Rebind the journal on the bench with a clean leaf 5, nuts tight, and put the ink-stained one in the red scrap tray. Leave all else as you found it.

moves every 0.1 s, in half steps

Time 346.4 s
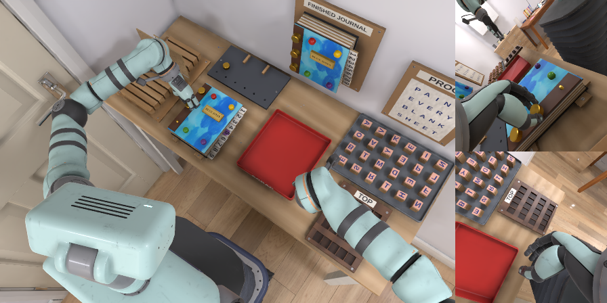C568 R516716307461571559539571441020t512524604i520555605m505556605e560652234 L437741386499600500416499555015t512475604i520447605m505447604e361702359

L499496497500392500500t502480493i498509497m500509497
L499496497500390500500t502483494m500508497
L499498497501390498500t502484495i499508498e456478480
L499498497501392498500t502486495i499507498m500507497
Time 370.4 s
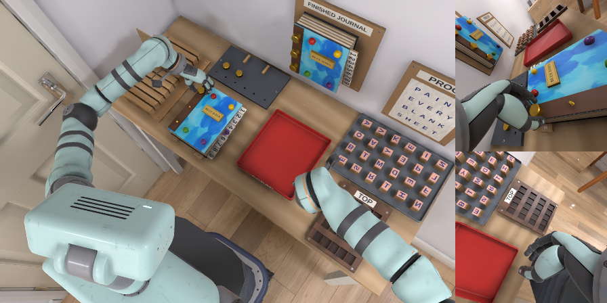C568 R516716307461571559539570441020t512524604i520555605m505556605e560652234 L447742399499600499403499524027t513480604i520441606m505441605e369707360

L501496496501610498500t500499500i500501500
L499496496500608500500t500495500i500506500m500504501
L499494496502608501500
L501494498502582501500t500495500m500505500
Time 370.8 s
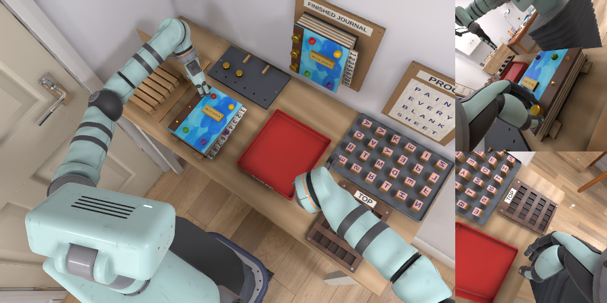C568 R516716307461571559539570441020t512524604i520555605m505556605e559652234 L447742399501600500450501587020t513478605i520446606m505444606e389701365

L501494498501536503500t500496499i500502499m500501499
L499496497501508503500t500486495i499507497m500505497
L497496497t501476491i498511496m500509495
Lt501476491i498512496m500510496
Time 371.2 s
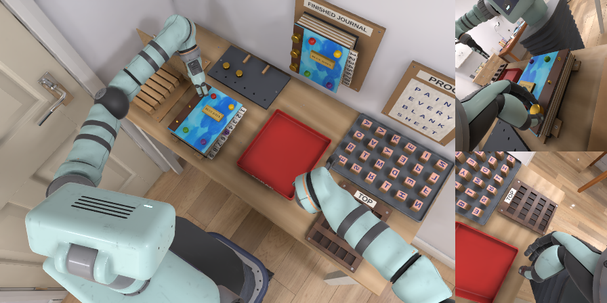C568 R516716307461571559539570441020t512524604i520555605m505556605e560652234 L447742399500600500458500591016t514475604i520446605m505446604e394699366

L499496496499470502500t502475489i498513495m499511495
L499496496499426502500t501478491i499511496m499509496
L497496495502400501500t501483494i499508497m499506497
L497496497503392499500t502482493i498509497m500507497e403540476
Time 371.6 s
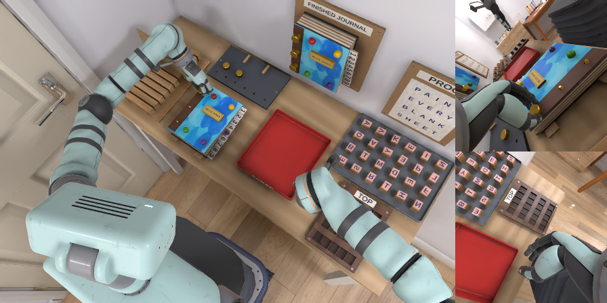C568 R516716307461571559539571441020t512524604i520555605m505556605e560652234 L447742399499600500415499553016t511475604i520447605m505446604e381704364

L499496497501390498500t503480493m500508497
L498496499501392498500t504478491i498512496m500511496
L498496499500392500500t504478492
L499496497500392500500e458494487
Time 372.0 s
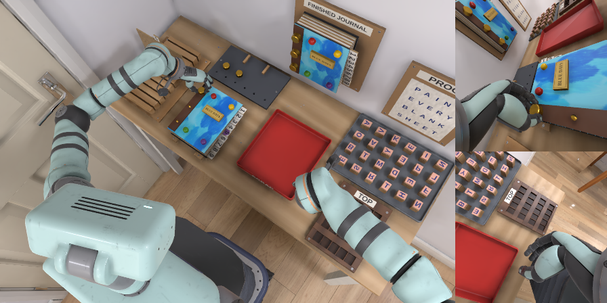C568 R516716307461571559539571441020t512524604i520555605m505556605e560652234 L447742399499600499403498474015t512474604i520447605m505445604e363707358

L499496497501392498500
L499496497501390498500t504480493i498511497
L499496497502390501500
L499496497502390501500t504482494m500510497
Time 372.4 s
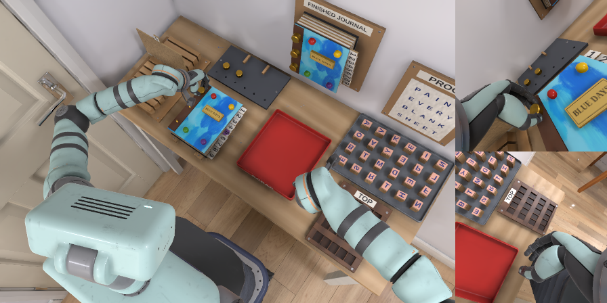C568 R516716307461571559539570441020t512524604i520555605m505556605e560652234 L447742399500600499454499411015t513474604i520446605m505445605e363706358

L499496497500390500500t503484495i498511497m500509497
L499496497500390500500t503486496i498510497m500508498e586522512
L499496497502420501500t501493498i499505499m500504499
L499496497503464503500t499500500i500500499m500499500
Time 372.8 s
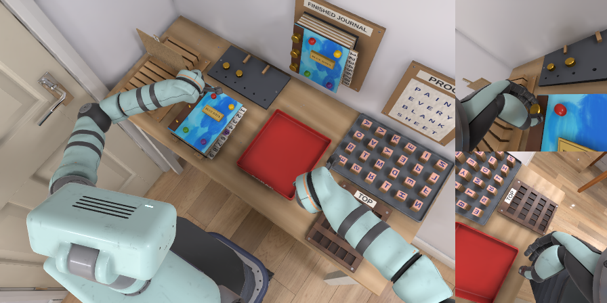C568 R516716307461571559539571441020t512524604i520555605m505556605e560652234 L447742399501600500519500402017t513475604i520446606m505445605e377710361

L499496497501518503500t499500500i500499500
L497498497499570502500t500501500i500498500m500498500
L496498499498600499500t500501499i500498500m500498499
L498498499498610499500t500503500i500497500m500497500
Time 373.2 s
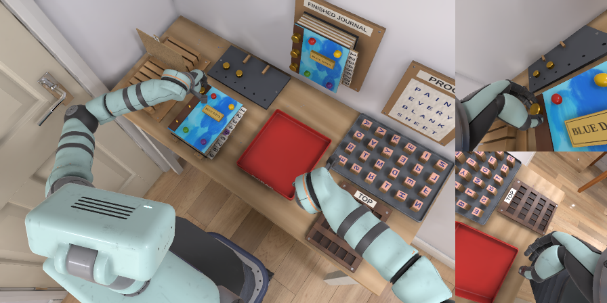C568 R516716307461571559539571441020t512524604i520555605m505556605e559652234 L447742399500600499475499403021t513477604i521443606m505443605e368709359

L499496497501610498500t500503500m500497500
L500496500501610498500t500502500m500498500
L500496500501610498500t500502500
L500496500501608498500m500501500
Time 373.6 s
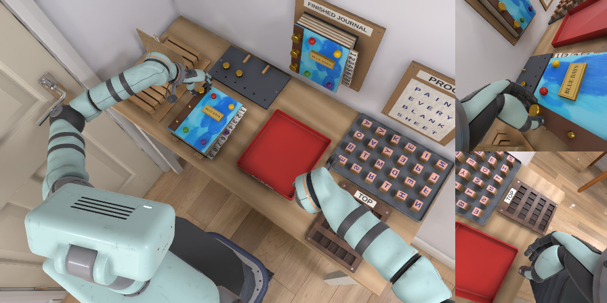C568 R516716307461571559539571441020t512524604i520555605m505556605e560652234 L447742399499600500407499463026t513479604i521441606m505440605e360705358

L498496499498608499500e542508513
L498496499498610499500
L501496498501610498500
L501496496501610498500i499502499
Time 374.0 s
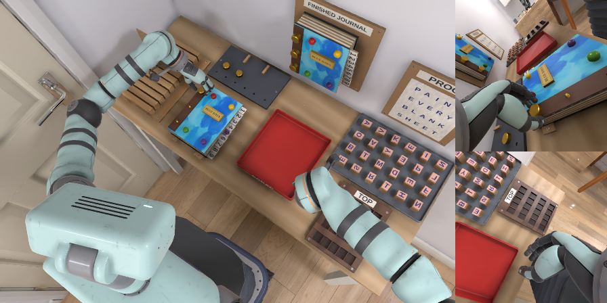C568 R516716307461571559539570441020t512524604i520555605m505556605e560652234 L447742399500600500410500544026t513480604i521441606m505441605e372705362

L501496496500610500500t500496500i499506499m500504500
L501496498501608503500i500506500
L501496498501552503500t500496500m500505500
L499496497501462503500t500499500i500499500m501500500
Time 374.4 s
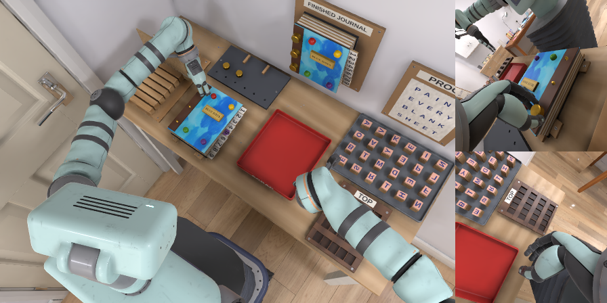C568 R516716307461571559539571441020t512524604i520555605m505556605e560652234 L447742399500600499442500581019t513478605i520446606m505446605e390700365

L495496496501408503500t501483495i499506497m500506497
L495496496500392500500t503470487i498513495m499512494
L497496497500390500500t505467484i498515494m499514493
L499496497500390500500t506469485i497515494m499515493e422510475
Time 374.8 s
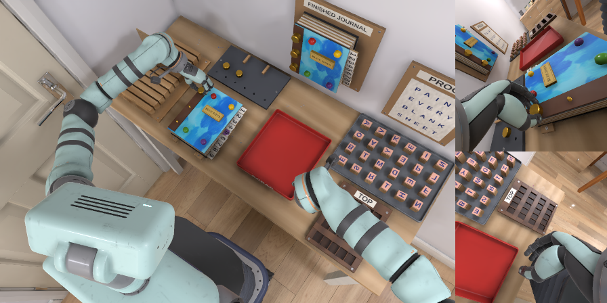C568 R516716307461571559539570441020t512524604i520555605m505556605e560652234 L447742399499600499401499515015t511474603i521447604m505446604e370705361

L501496496503390499500t506471487i497515495
L501496496503392499500t506473488i497514495m500515494
L501496498501392498500t505475490i498513496m501513495e481496494
L501496498501390498500t504479492i498511497m501510496
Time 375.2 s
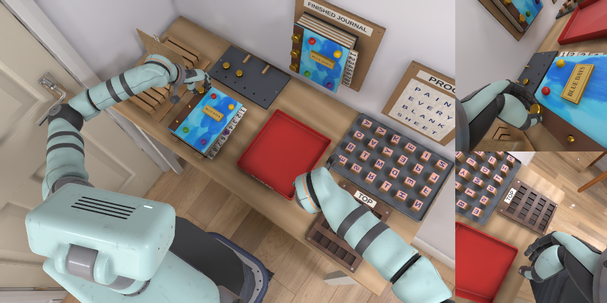C568 R516716307461571559539570441020t512524604i520555605m505556605e560652234 L447742399499600499422499438015t513474604i521447605m505446605e360704358

L501496496500390500500t503482494i498509497m500509497
L501496496500390500500t502485495i497508497m499507497
L501496498502390501500t502488497i498507498m500506498
L499496497502390501500t502490497i498506498m500505498
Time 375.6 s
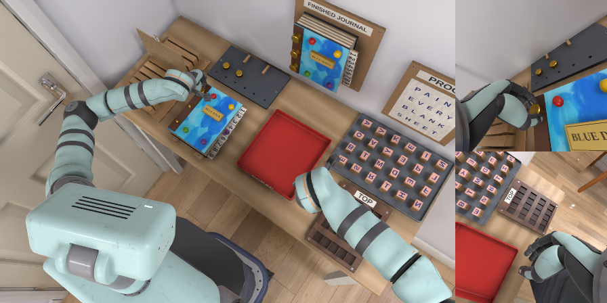C568 R516716307461571559539570441020t512524604i520555605m505556605e560652234 L447742399501600499494499400016t513475604i520446605m505446605e369706361

L499496497502418501500t501495499i500503499m500502499
L501496498504462501500t499500500i500501500m499500500
Lt499500500i500499500m500499500
L497496497499498502500t500501499i500498500m500498500
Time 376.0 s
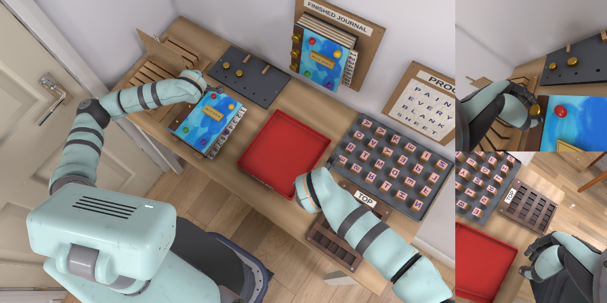C568 R516716307461571559539571441020t512524604i520555605m505556605e560652234 L447742399501600500521500402019t512477604i521445605m505444605e378707362

Lt500501500i500498500m500498500
Lt500503500i500497500m500497500
Li500497500m500498500
L498498499500528500500t501503500i500498500
L498498499501574498500
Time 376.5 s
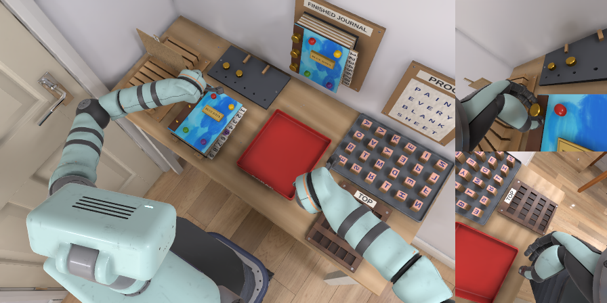C568 R516716307461571559539571441020t512524604i520555605m505556605e560652234 L447742399500600499513499401025t512479604i521441605m505442605e376707362

L498496499501602498500t500501500
L499494497501608498500
L499496497501610498500i499500500
L498496499501610498500m500499500
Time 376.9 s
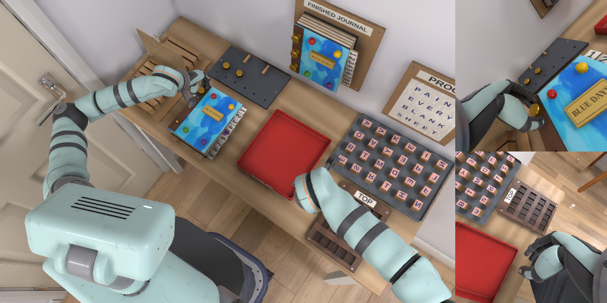C568 R516716307461571559539571441020t512524604i520555605m505556605e560652234 L447742399499600499438499422026t513480604i520441605m505441605e362704359

L500496500499610497500
L499496502499608497500e518506503
L499494502501608498500
L501496498500610500500
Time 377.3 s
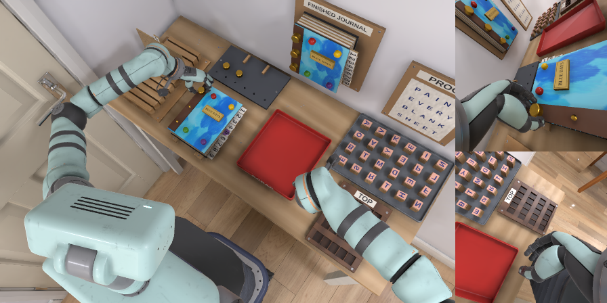C568 R516716307461571559539571441020t512524604i520555605m505556605e560652234 L447742399499600499400499493027t513480604i520441605m505441605e364704359

L501496496500610500500
L501494496501610498500
L501496498500610500500t500496500i500505500m500505500
L501496498499608502500
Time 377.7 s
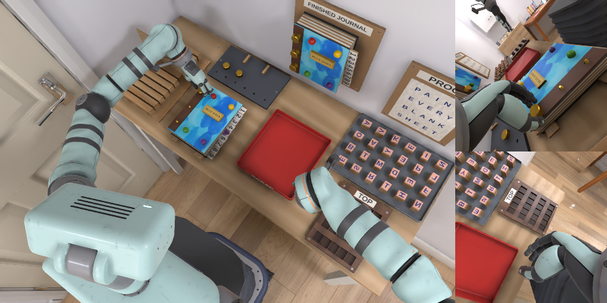C568 R516716307461571559539570441020t512524604i520555605m505556605e559652234 L447742399500600499428501570025t513480604i520442605m505441605e383701365

L499494496502550501500t500496500i500505500
L499494496501462503500t500496500i500503500m500503500
L495496496501408503500t501484495i499507497m500507497
L494496498502394501500t504469487i498514495m500513494
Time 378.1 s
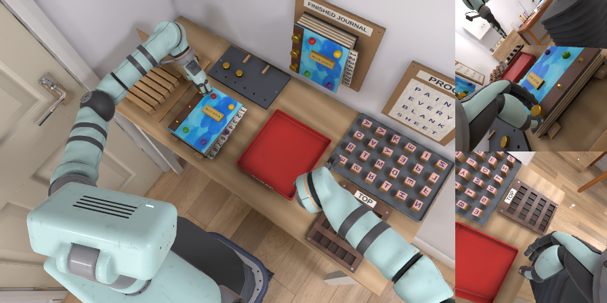C568 R516716307461571559539571441020t512524604i520555605m505556605e559652234 L447742399499600500422499562018t511477604i520447605m505447605e380702364

L496496499500390500500t506466483i498516493m499515492
L499496497500390500500t506471487i498515494m499514493e421508477
L499496496501390498500t506474489i497514495m500513494
L501496496501390498500t506477490i497513495m501512494
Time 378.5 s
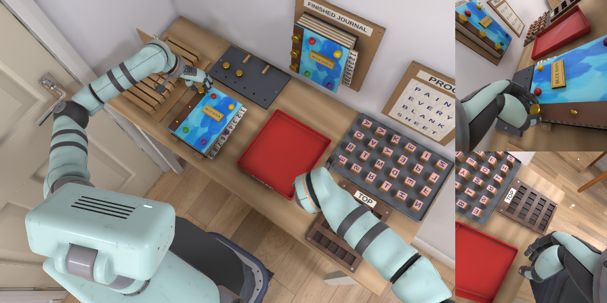C568 R516716307461571559539571441020t512524604i520555605m505556605e560652234 L447742399499600499401499484015t511474604i520447605m504447604e362703359

L499496496500390500500t505479492i498511496m501509496
L499496496500390500500t504482494i499509497m500508497e506504502
L501496496503390499500t504485495m500507497
L501496496503390499500t503486495i498509497
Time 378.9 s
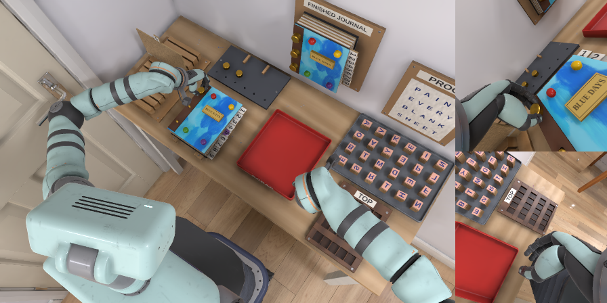C568 R516716307461571559539570441020t512524604i520555605m505556605e560652234 L447742399500600499445499416016t512475604i521446605m505446604e362702360

L501496498502390501500t503487496
L501496498502390501500
L501496498504420501500t501493498i499504499m500503499
L501496498504464501500t500499500i501500500m500499500
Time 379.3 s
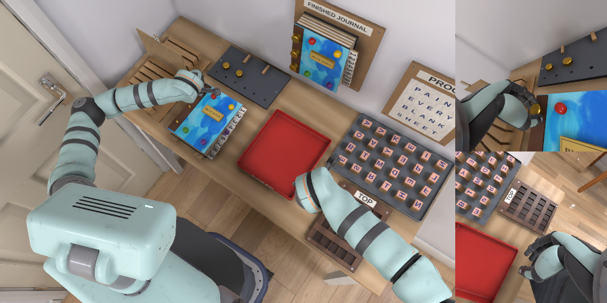C568 R516716307461571559539571441020t512524604i520555605m505556605e560652234 L447742399501600499516499401017t512476604i520446605m505446604e376705363

L499496497500518500500t500500499i500499500m500498500
L499496497500570500500t500501500i500498500m500498500
L499496497500600500500t500502500i500498500m500498500
L498496499500608500500t500502500i500497500m500498500
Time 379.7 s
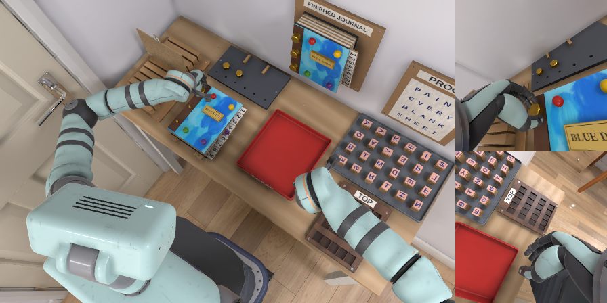C568 R516716307461571559539571441020t512524604i520555605m505556605e560652234 L447742399500600499475499403021t512477604i521443605m505443605e368704361

L498496499501610498500t500502500m500498500
L500496500501610498500t500502500i500499500
L500496500501610498500
L500496500499608497500
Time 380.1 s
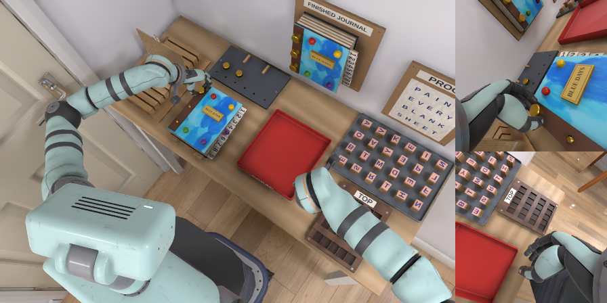C568 R516716307461571559539571441020t512524604i520555605m505556605e560652234 L447742399499600500411499454025t512479604i521441605m505441605e359701359

L500496500499608497500i499500500
L501496498501608498500
L501496498500610500500t501501501m500500501
L501496496500610500500m500499501
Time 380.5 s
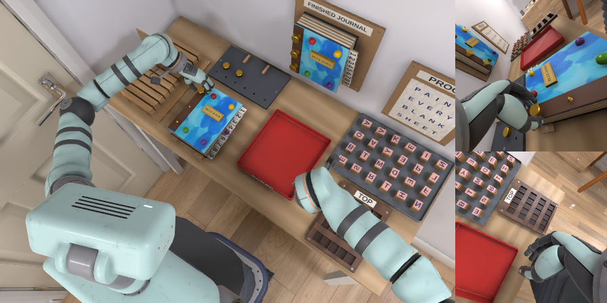C568 R516716307461571559539570441020t512524604i520555605m505556605e560652234 L447742399499600500403500524025t512480604i520441605m505441605e371702363

L501496496500610500500t501496500i500504500m500504500
L499496496500608500500t500495500m500505500
L499494497502580501500t500495500i500504500m500505500
L499494497503536503500t500496499i500501500m500501499
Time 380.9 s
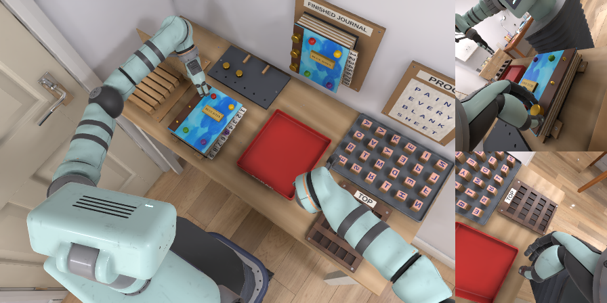C568 R516716307461571559539570441020t512524604i520555605m505556605e560652234 L447741399501600499454501589020t513477605i520445605m506445605e392698366

Lt501483495i499507498m499507497
Lt503471488i498513496m499512494
L499496497t503470486i498514495m499513494
L499496496500472500500t503470486i498515495m500514494
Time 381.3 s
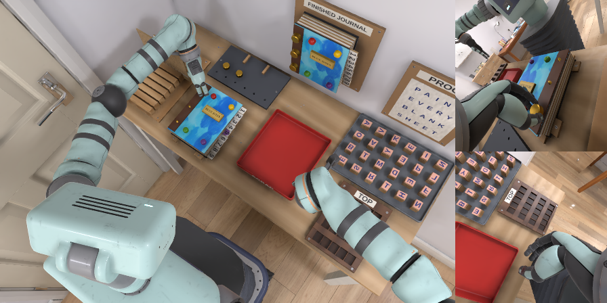C568 R516716307461571559539570441020t512524604i520555605m505556605e560652234 L447742399500600500458500591015t514474604i520446605m505446604e393697366

L499496496500426500500t502472488i498514495
L499496496500398500500t502474489i498513495m500513494
L497496497500392500500t502477491i499511497m500511496
L499498497500392500500t502481493i499508498m500509497
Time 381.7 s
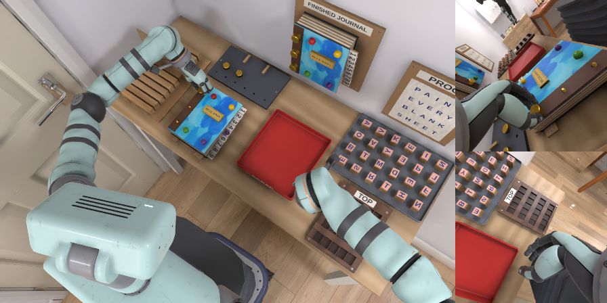C568 R516716307461571559539571441020t512524604i520555605m505556605e560652234 L447741399499600500411499545015t512475604i520447605m505446605e374702363

L499498497500390500500t502484495i499507498m500507497
L499498497501390498500t502487496i499505498m499506498e435492480
L499498497503390499500t502491497i499504498m499505498
L499498497501392498500t502491498i499504499
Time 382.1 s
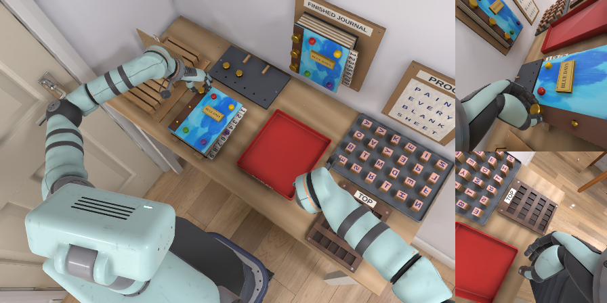C568 R516716307461571559539571441020t512524604i520555605m505556605e560652234 L447741399499600500407499463016t512475604i521446605m505445605e360699359

L499498497501392498500t502489497i498506499m500507498
L499498497500392500500t503483494i498509497m500510496
L500498500500390500500t503482494i498510497
L498498499502390501500
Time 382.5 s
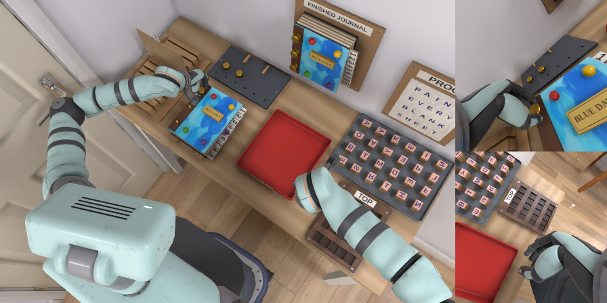C568 R516716307461571559539571441020t512524604i520555605m505556605e560652234 L447741399501600499464499407016t513475604i520446605m505446605e365700361

L498496499502390501500t502483495i499508498m499508497
L498496499501420503500t501492498i499504499m500504499
L499496497501464503500t499500500i500499500m500499500
L499498497499518502500t500501500
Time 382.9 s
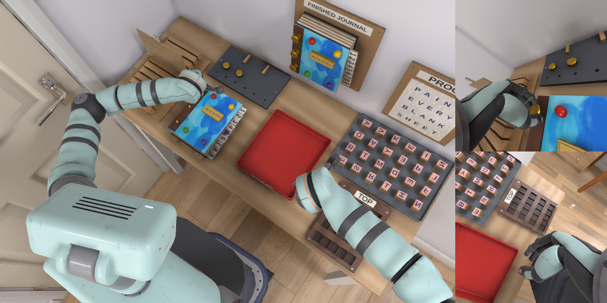C568 R516716307461571559539571441020t512524604i520555605m505556605e560652234 L447741399501600500520500402018t513476605i520446605m505445605e377702364

L497498497497572501500t500501500i500498500m500498500
L497498497498602499500t500501500i500498500m500498500
L499498497501610498500t500502500i500497500m500497500
L498496499501610498500
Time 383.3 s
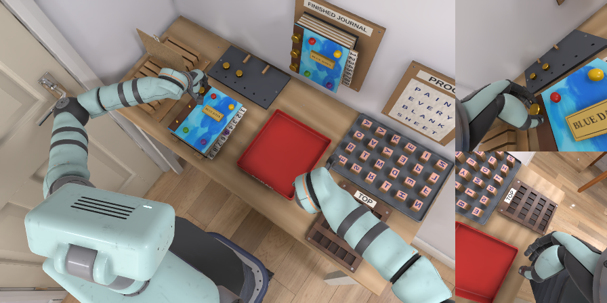C568 R516716307461571559539571441020t512524604i520555605m505556605e560652234 L447742399500600499455499410022t513478605i520443605m505442605e364700361

L498496499500610500500i500499500
L501496498499610497500t500502500
L500494500499610497500e514512502
L500496500499610497500
